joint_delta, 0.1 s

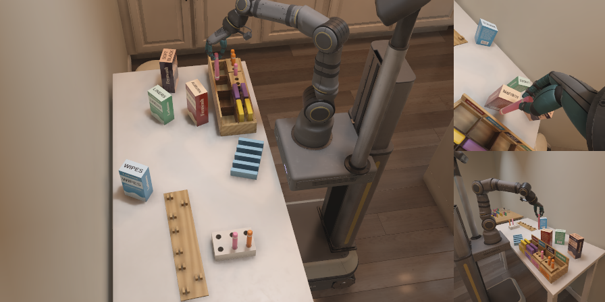R joints 10 -6 -37 106 29 56 -60, 377 -233 305, 1 0 -100, 100 1 1, 8, tips 12 28 105, 17 49 106, 3 49 106. Torso joints 575. Base. Camera 534 1112 1373, -9 -64 -76, -99 14 1

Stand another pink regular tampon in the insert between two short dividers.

R558572416467592565341492t499511497i500493498m501496498 B500500500
